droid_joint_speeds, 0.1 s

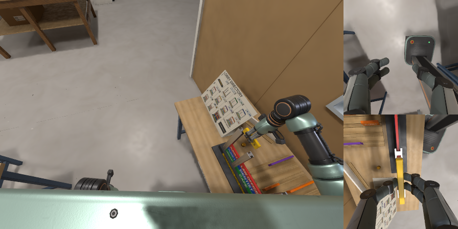R joints -1 44 116 50 -108 -89, 392 -372 353, -2 5 -100, -32 95 5, 6, tips 0 -12 145, 12 11 146, -12 11 146. L joints -52 4 139 1 -87 91, 153 252 241, 0 3 -100, -4 -100 -3, 49, tips 0 34 146, 12 -32 146, -12 -32 146. Torso joints 923. Base. Camera 124 0 942, 55 1 -83, 2 -100 0

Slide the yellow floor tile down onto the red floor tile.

[-0.02, -0.06, -0.04, -0.08, 0.02, -0.05, 1.00, 0.000, 0.000, 0.000, 0.000, 0.000, 0.000, 0.000, 0.000, 0.000, 0.02, -0.01, -0.01, 0.00, -0.02, -0.01, 0.61, 0.000, 0.000, 0.000, 0.000, 0.000, 0.000, 0.000, 0.000, 0.000, 0.000, 0.000, 0.000, 0.00]
